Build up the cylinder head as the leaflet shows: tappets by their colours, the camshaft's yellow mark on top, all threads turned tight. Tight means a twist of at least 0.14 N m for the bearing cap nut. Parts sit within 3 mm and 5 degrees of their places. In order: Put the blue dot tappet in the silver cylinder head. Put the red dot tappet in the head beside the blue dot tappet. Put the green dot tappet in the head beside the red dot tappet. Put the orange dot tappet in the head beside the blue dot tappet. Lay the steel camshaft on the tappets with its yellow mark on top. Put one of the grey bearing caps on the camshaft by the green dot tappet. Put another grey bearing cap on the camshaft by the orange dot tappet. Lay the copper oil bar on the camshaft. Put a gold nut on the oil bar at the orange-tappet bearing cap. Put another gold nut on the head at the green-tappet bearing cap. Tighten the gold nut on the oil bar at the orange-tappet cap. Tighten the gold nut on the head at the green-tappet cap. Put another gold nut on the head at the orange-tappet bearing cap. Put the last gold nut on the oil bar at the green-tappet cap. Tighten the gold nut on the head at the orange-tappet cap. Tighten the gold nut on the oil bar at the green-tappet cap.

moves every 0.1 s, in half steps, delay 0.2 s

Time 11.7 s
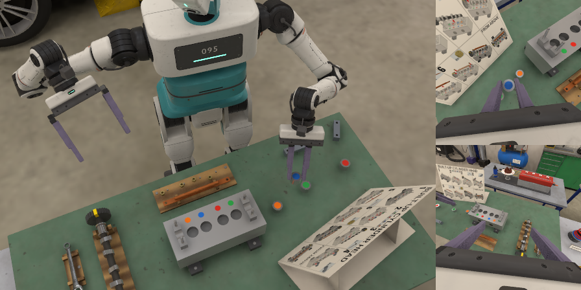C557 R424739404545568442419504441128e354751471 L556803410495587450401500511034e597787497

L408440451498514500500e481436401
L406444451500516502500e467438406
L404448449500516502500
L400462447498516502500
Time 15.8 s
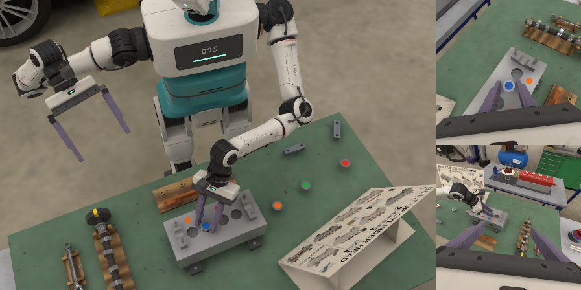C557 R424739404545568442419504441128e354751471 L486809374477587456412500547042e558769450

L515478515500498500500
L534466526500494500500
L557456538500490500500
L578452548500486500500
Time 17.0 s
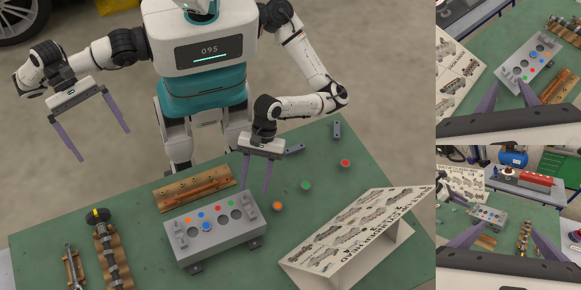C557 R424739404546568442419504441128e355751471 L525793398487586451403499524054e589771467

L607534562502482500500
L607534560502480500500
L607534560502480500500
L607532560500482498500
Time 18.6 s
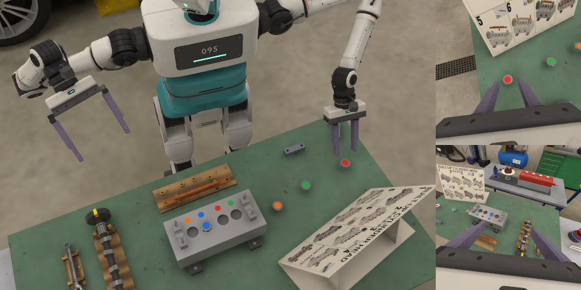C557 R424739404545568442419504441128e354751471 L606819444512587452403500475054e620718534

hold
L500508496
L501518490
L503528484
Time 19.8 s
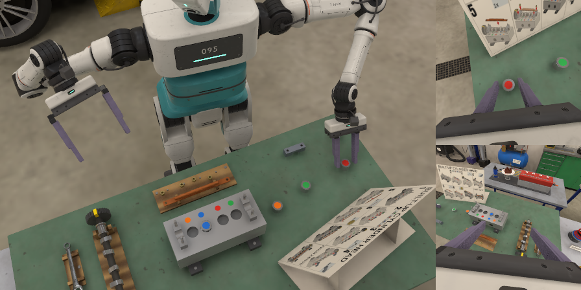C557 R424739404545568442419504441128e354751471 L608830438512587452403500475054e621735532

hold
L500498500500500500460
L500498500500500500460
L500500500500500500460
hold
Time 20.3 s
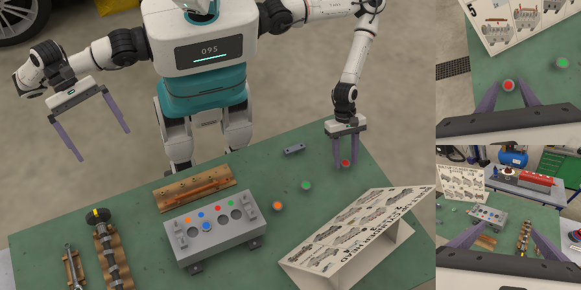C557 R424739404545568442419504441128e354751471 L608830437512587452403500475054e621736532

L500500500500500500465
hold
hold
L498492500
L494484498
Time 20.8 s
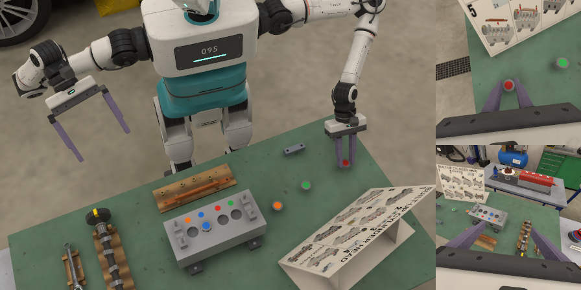C557 R424739404545568442419504441128e355751471 L608830437512587452403500475034e621736532

L481468487500502500500
L462458477500506500500
L439450466500510500500
L423448458500512500500
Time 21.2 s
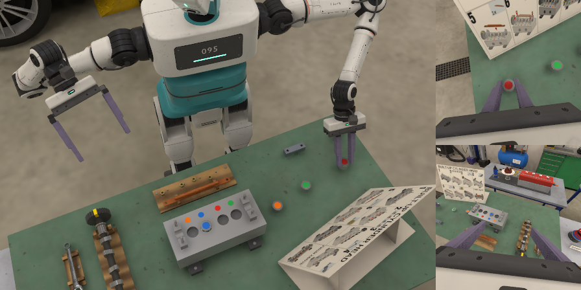C557 R424739404545568442419504441128e355751471 L605825436512587452403500476034e621735532

L410448451500512500500
L406450447500514500500e483600431
L406450447498514500500e475588414
L406450449498514500500e469574402
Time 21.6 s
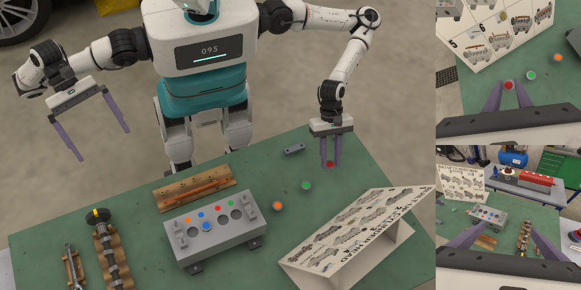C557 R424739404545568442419504441128e354751471 L587814426507587451401500485034e620750526

L406452451500514500500e464560392
L408452449500512500500
L408452449500512500500
L408450449500514500500
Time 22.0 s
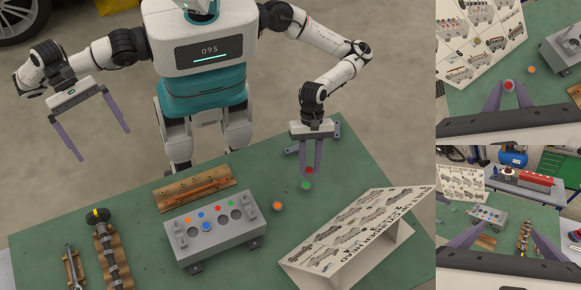C557 R424739404545568442419504441128e354750471 L567803415503587450400500495033e614767505

L406450449498514502500
L404450449498514502500e446478400
L404450449498514500500e449460404
L406452449500514500500e447450410
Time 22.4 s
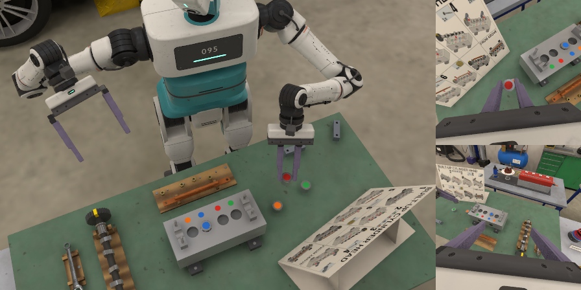C557 R424739404545568442419504441128e354750471 L549794405498587450400500504033e602771481

L404460449500514502500e446450422
L404472447498514502500e441462434
L406496449498514502500
L410522453498514502500
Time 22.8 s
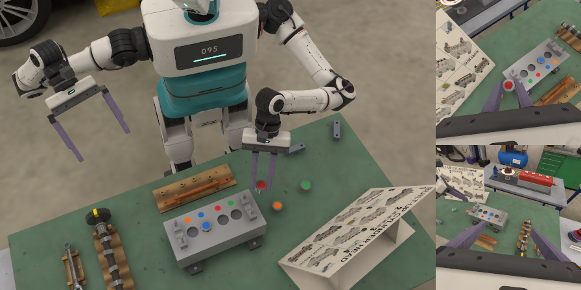C557 R424739404545568442419504441128e354750471 L525783393493587451401500515033e590761460

L420550456498514500500
L431572463498514500500
L446576472498512502500
L462570479498508502500
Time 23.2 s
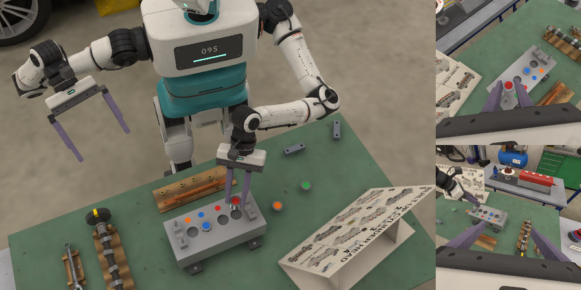C557 R424739404545568442419504441128e354750471 L507790383488587452403501526034e576759451

L479550488
L492530497500502502500
L498512500
hold
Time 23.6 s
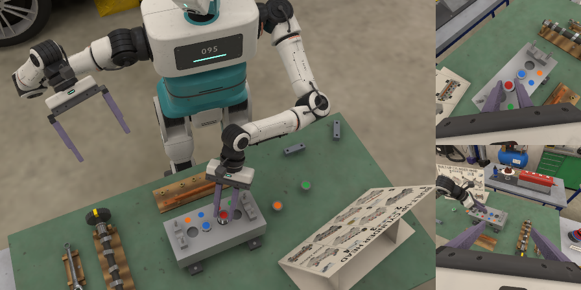C557 R424739404545568442419504441128e355750471 L499803379485587452405500530034e570764451

hold
L500500500
hold
L500502502
L498502502
L498506502500502498500
L498508500
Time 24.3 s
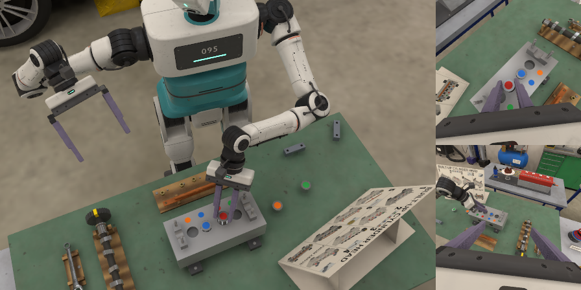C557 R424739404545568442419504441128e354751471 L499804379484587452405500531034e570765451

L500508500500500500500
L500508500
L500510500
L502510500
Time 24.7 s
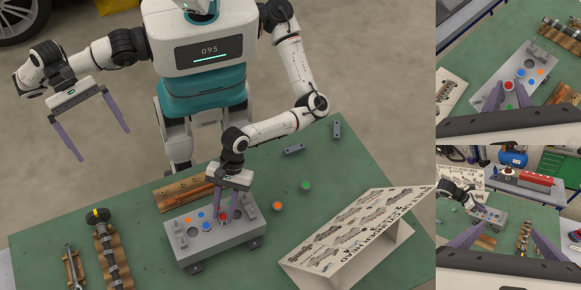C557 R424739404545568442419504441128e354751471 L499805379485587453405501531034e570766452

L502510500
L500508500
L500510500
L500508500
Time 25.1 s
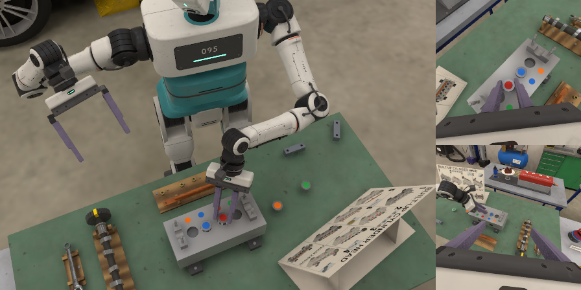C557 R424739404545568442419504441128e354751471 L499807379485587453405500531034e570767452

L500506500
hold
hold
hold
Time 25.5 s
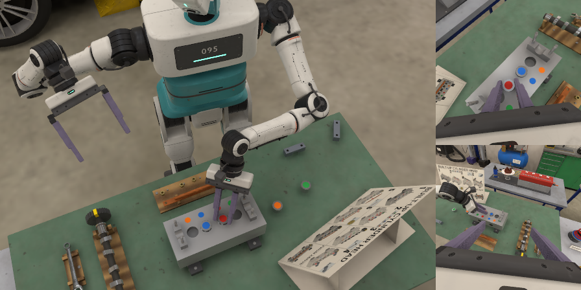C557 R424739404545568442419504441128e354751471 L499809379485587453405500531034e570768453

hold
Re505510488
Re510518477
Re510518477
Re512518475
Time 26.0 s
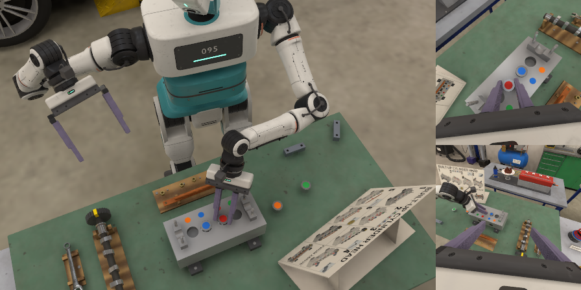C557 R424739404545568442419504441128e355751470 L499809379485587453405500531034e570768453

Re514520471
Re516518471
Re516518471
Re518518469
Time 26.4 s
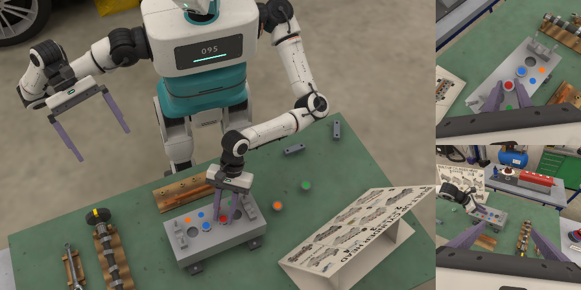C557 R424739404545568442419504441128e358755465 L499809379485587453405500531034e570768453

Re522518466
hold
hold
hold
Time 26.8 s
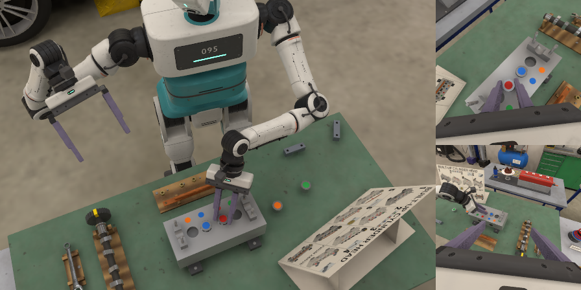C557 R424739404545568442419504441128e362760458 L499809379485587453405500531034e570768453

hold
L502500500500500500510
L502500500500500500509
hold
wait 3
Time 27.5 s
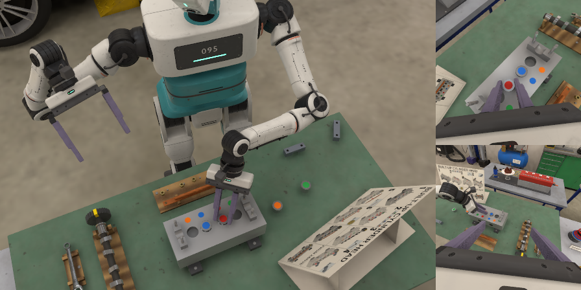C557 R424739404545568442419504441128e362760457 L499809379485587453405500531034e570768453

L500498502
L500490506
L507478512
L517460519
L534444528
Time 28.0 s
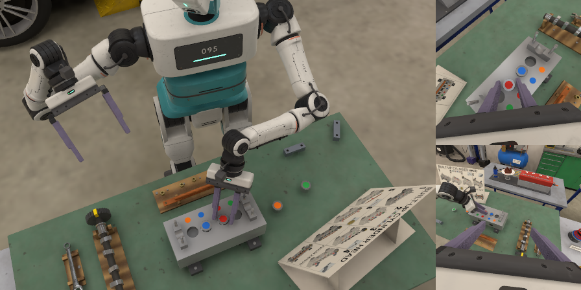C557 R424739404545568442419504441128e362760457 L499808380485587453405500531043e570767453

L551432536500498500500
L569434543500498500512
L584450550
L594472553
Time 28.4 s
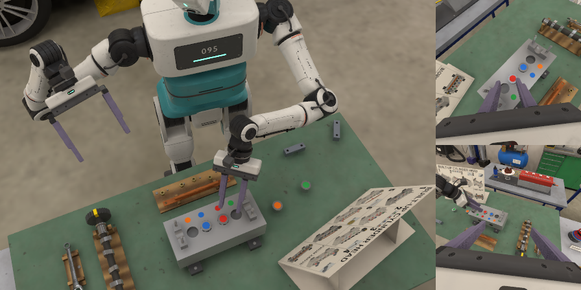C557 R424739404545568442419504441128e362760457 L505799384485586452405500531043e578764454

L599496557502498500500e577508568
L601514559
L603524558502498500500
L607526560
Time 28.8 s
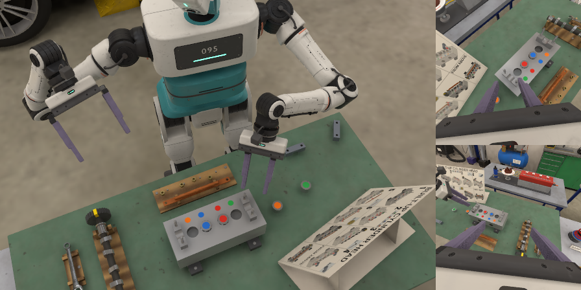C557 R424739404546568442419504441128e362760457 L526790397485586452405500530055e594762465

L607526560
L605526560502498498500
L601528559
L597528557500498500500
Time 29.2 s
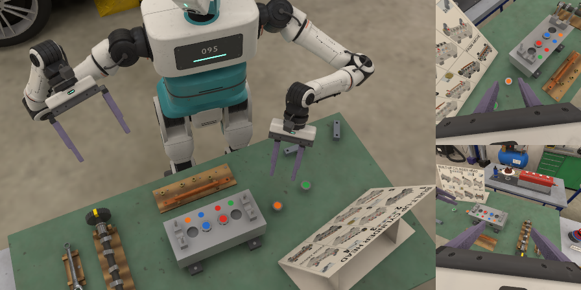C557 R424739404546568442419504441128e362760457 L549795410485586452404500529055e611762490

L592528551500498500500
L582524544
L557518532
L533512518
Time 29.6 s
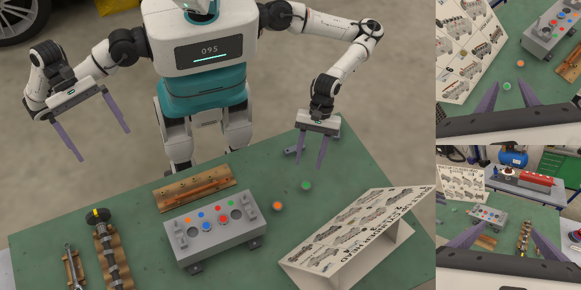C557 R424739404546568442419504441128e362760457 L570801422486586452404500528055e621750517

L515506507
hold
hold
L500500500
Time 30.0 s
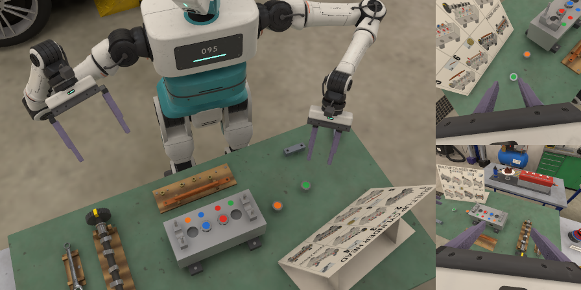C557 R424739404545568442419504441128e362760457 L578804427486587452404500528055e622741526

Re509508487
Re518512475
Re522514470
hold
hold
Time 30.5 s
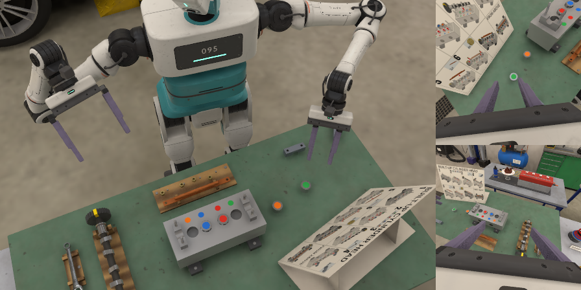C557 R424739404545568442419504441128e364761455 L578804427487587452404500527055e622741526

hold
R514504493500498500460
R529510486500496500460
R552518476502492502460e488478503
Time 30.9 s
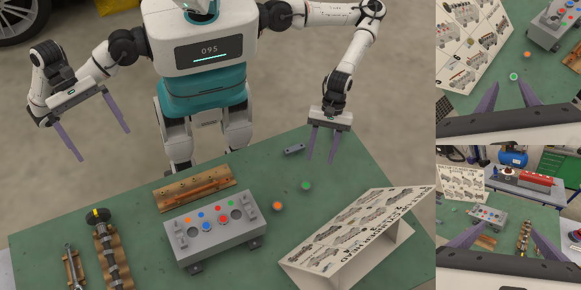C557 R424739404545568442419504441128e366762452 L578804427487587452404500527055e622741526

R572522469502490504460e480460502
R578524466502488502462e487454493
R576524468502488502500e487450491
R576526468500488502500e497456480
